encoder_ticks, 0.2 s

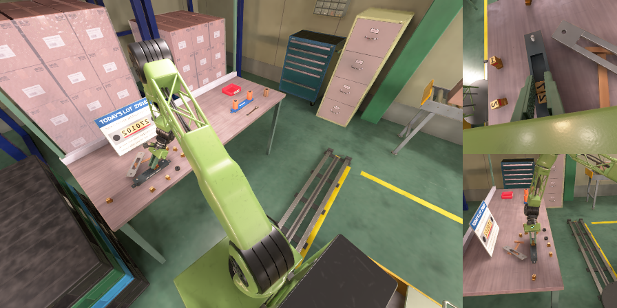R joints 5 60 103 60 51 21, 822 100 47, -14 68 -72, 98 19 -1, 18. Torso joints 816. Base. Camera 2 145 886, 53 -42 -73, -62 -78 0
2101,2733,3223,2729,2625,2289,18,816,0,0,2048

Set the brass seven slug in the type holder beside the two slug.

2102,2737,3222,2732,2622,2284,10,816,0,0,2048
